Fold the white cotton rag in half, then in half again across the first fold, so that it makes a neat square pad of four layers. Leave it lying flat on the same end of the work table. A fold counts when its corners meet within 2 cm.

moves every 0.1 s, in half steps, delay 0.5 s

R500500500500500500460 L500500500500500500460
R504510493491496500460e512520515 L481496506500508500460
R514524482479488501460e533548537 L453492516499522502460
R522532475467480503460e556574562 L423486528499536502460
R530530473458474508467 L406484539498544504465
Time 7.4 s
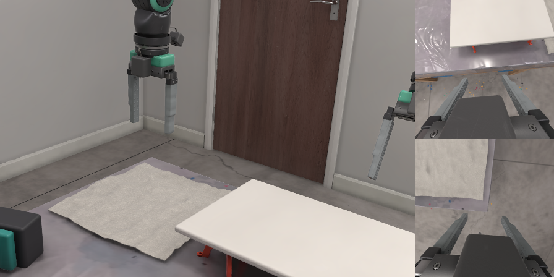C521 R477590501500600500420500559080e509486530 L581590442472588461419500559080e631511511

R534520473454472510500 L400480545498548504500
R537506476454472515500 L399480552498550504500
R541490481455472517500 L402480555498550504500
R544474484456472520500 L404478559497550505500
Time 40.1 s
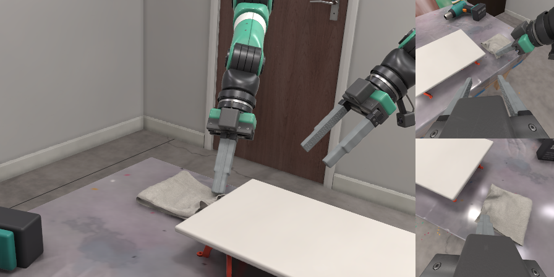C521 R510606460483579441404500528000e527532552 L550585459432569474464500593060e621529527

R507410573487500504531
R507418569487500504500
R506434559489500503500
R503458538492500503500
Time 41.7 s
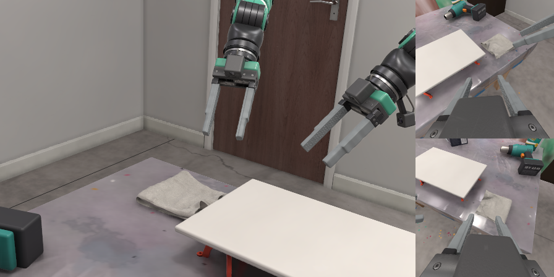C521 R511584475481572433404500528050e530532576 L550585459432569474464500593060e621529527

hold
hold
hold
hold
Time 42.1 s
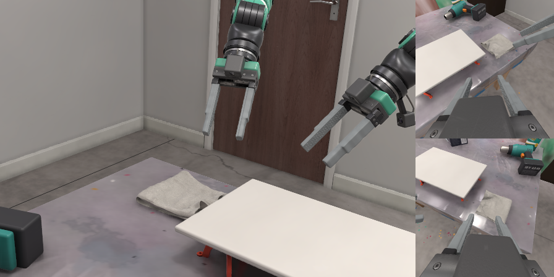C521 R511584475481572433404500528050e530532576 L550585459432569474464500593060e621529527

done
